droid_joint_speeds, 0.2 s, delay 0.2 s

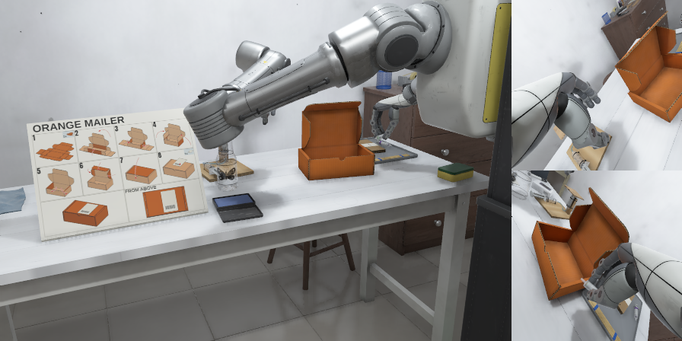R joints 21 28 -44 131 11 -81 33, 531 -73 877, 17 6 -98, 86 49 18, 8, tips 16 36 135, 25 62 136, 6 59 135, -12 59 131. L joints 25 62 -23 125 56 -63 21, 604 290 962, 12 -7 -99, -84 52 -14, 59, tips 12 -13 134, 25 -88 135, 7 -88 135, -12 -89 131. Torso joints 719. Base. Camera -699 803 1263, 89 -32 -32, -35 -94 -3

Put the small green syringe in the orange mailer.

[-0.14, -0.44, -0.29, -0.03, -0.91, -0.47, 0.44, 1.00, 0.000, 0.000, 0.000, 0.000, 0.000, 0.000, 0.000, 0.000, 0.000, 0.000, 0.000, 0.000, 0.00, 0.00, 0.00, 0.00, 0.00, 0.00, 0.00, 0.44, 0.000, 0.000, 0.000, 0.000, 0.000, 0.000, 0.000, 0.000, 0.000, 0.000, 0.000, 0.000, 0.000, 0.000, 0.000, 0.00]
